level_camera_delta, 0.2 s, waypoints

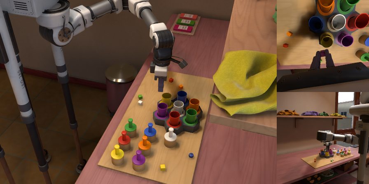R 92 775 1001, 1 100 0, -14 0 -99, 16. Base. Camera 888, 0 62 78, 100 0 0

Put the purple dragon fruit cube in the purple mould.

R502490447500511500499 B500500500
